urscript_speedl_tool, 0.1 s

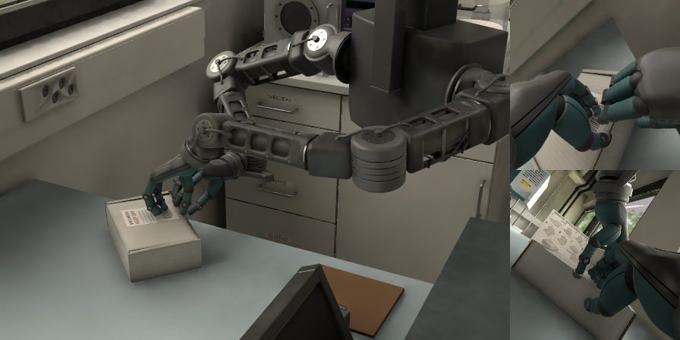R -158 796 1466, -55 68 -49, -49 -73 -47, 34, tips 15 30 124, 23 89 127, 4 69 127, -13 64 122. L -189 778 1425, -3 100 -7, 97 1 -26, 33, tips 15 -21 124, 22 -66 124, 4 -72 125, -12 -73 122. Base. Camera 859, 0 43 90, 100 1 0

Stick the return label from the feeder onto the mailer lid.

speedl(in_tool([0.000, 0.000, 0.000, 0.00, 0.00, 0.00]), a=5) # right
rq_move(222) # right
set_thumb([0.000, 0.000, 0.000]) # right
set_index([-0.004, -0.044, -0.007]) # right
set_middle([-0.002, -0.012, -0.005]) # right
set_ring([0.000, 0.000, 0.000]) # right
speedl(in_tool([0.000, 0.000, 0.000, 0.00, 0.00, 0.00]), a=5) # left
rq_move(153) # left
set_thumb([0.000, 0.000, 0.000]) # left
set_index([-0.007, -0.016, 0.001]) # left
set_middle([0.000, 0.000, 0.000]) # left
set_ring([0.000, 0.000, 0.000]) # left
set_base([0.000, 0.000, 0.00])
